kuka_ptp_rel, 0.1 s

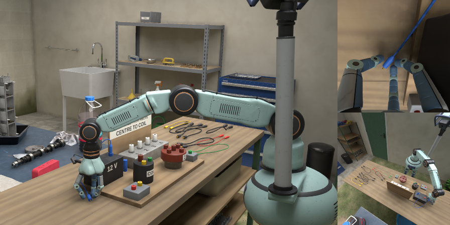R joints -32 69 43 -3 64 153, 578 369 861, 0 0 -100, -50 -87 0, 20, tips 0 -33 146, 9 5 147, -9 5 147. Torso joints 311. Base. Camera -285 1324 1491, 48 -84 -24, -86 -50 3

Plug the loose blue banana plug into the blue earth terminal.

PTP_REL {A1 -0.01, A2 0.02, A3 0.23, A4 -0.01, A5 -0.25, A6 0.02}
